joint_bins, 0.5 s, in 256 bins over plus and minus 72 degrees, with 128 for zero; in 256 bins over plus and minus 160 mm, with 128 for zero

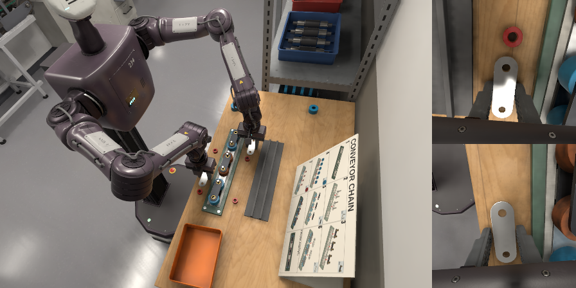R joints 94 27 -121 112 -61 -8 82, 374 -95 12, 0 0 -100, 100 1 0, 33. L joints 96 15 -126 79 -57 11 66, 527 99 12, 0 0 -100, -100 0 0, 29. Torso joints 798. Base. Camera 692 -545 944, -28 53 -80, 94 31 -12

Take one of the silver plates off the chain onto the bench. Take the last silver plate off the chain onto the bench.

129 128 129 128 127 129 128 97 129 128 128 128 128 128 128 97 128 128 128 128
